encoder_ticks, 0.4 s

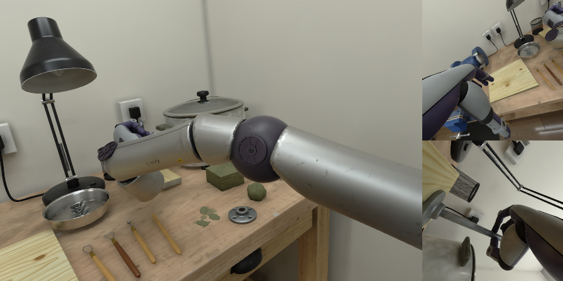R joints -29 76 41 41 -59 -138, 810 -30 1046, 64 -76 11, 70 63 32, 0, tips 18 42 112, 24 64 113, 6 32 78, -11 28 71. L joints -24 -17 120 -49 63 57, 352 324 1143, 0 0 -100, -93 -37 0, 106, tips 17 12 136, 28 -115 137, 5 -116 138, -18 -116 134. Camera 58 182 1229, 83 -47 -30, -51 -85 -10
1714,2912,2512,2515,1380,480,0,18,42,112,24,64,113,6,32,78,-11,28,71,1774,1856,3408,1496,2767,2698,106,17,12,136,28,-115,137,5,-116,138,-18,-116,134

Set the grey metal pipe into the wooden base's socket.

1696,2826,2677,2506,1311,527,0,19,56,102,23,55,108,5,32,79,-11,28,71,1774,1856,3408,1496,2767,2698,106,17,12,136,28,-115,137,6,-116,138,-18,-116,134
